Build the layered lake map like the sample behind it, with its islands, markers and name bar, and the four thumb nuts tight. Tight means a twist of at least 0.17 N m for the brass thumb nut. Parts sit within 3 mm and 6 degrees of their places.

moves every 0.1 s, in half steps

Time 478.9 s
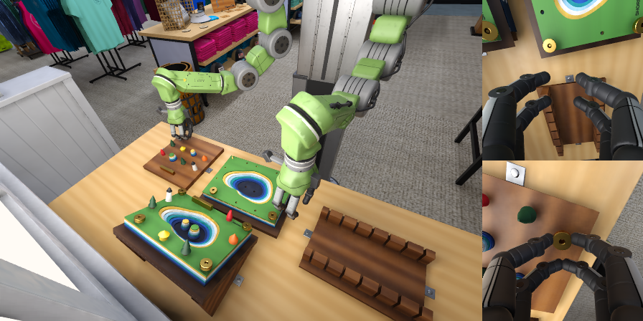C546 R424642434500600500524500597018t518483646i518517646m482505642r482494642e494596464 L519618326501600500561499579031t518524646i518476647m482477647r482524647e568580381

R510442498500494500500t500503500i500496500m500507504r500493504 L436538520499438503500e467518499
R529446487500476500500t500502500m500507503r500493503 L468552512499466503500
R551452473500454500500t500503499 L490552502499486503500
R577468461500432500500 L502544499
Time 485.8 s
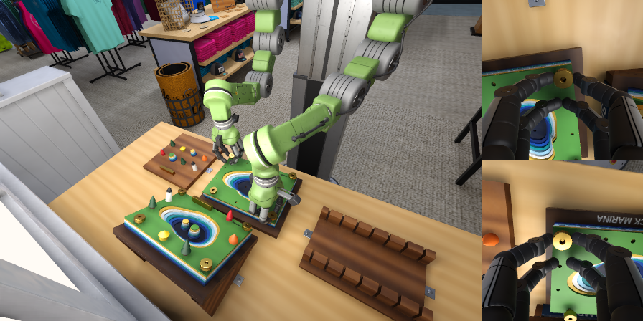C546 R476638390500600500587500450021t518482647i518518647m482512645r482486645e508603455 L506638332500600500430500429019t519518647i518483646m482493643r482507643e562579385

R490500513500612500500t500503499i499496499m500501500 L516500511501606502500t500494498i500510497m500499501r500501501
R493498514500612500500t500505498i499493498m500498499r500502499 L517500508498604501500t500496498i500508497m500497501r500503501
R497498517500612500500t500506498i499492497m500496498r500504498 L517498503498604501500t500497499i500506498m500496502r500504502
R498500516500614500500t501507498i499490497m500495498r500505498 L518498501500606500500t500497499i500505498m500495501r500505501
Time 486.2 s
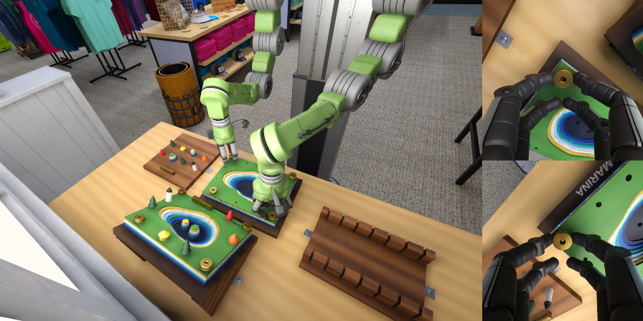C546 R474638393500600500521500402020t518482646i518518647m482512645r482487645e508604456 L509638333500600500400500498020t519518646i518482646m482491644r482509644e565578387

R503500516500614500500t501508498i499488496m500494498r500505498 L518498496500606500500i500506498m500497501r500503501
R505498517500614500500i499489496m500496499 L517500495500606500500t500495499i500508498m500501500r500499500
R509498516500612500500t500507498i499490497m500499500r500501500 L514500492500606500500t500493497i500511496m500505498r500495498
R510500513500604500500t500504498i499494498 L511498491500598500500t500495499i500507498m500503499r500497499
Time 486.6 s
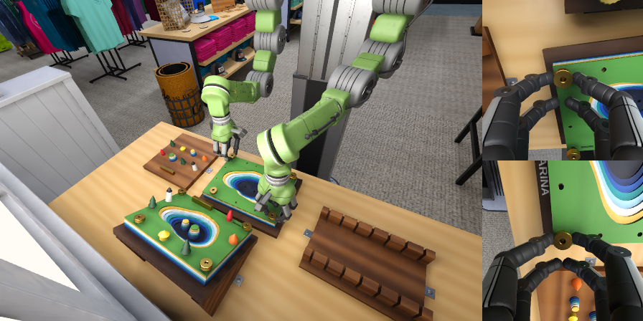C546 R475638396500600500442500419020t519483647i518518647m482507643r482491643e509604459 L512638332500600500428500569020t519518646i518482646m482490645r482510645e567575387

R510500509500584500500t500500499i500499499m500501500r500499500 L509498491500578500500t500499500i500501500m500499500r500501500
R507500506500556500500t500499500i500501500m500502500r500498500 L506498493500552500500t500502500i500499500m500496501r500504501
R502498505500526500500t500498500i500501500m500503500 L502500499500524500500t500502500i500498500m500495501r500505501
R499498503500500500500t500498500i500502500m500503500r500497500 L499498503498500501500t500502500i500498500m500495501r500505501
